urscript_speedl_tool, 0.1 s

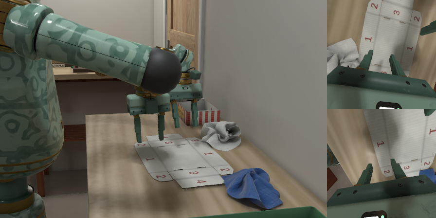R -35 358 1078, 4 100 0, 97 -4 25, 52. L 72 356 1204, 10 91 -41, -97 -1 -25, 48. Base. Camera 443, 0 25 97, 100 -1 0

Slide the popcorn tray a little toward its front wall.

speedl(in_tool([0.048, -0.006, 0.043, 0.00, 0.00, 0.00]), a=5) # right
rq_move(135) # right
speedl(in_tool([0.022, -0.004, 0.044, 0.00, 0.00, 0.00]), a=5) # left
rq_move(145) # left
set_base([0.000, 0.000, 0.00])
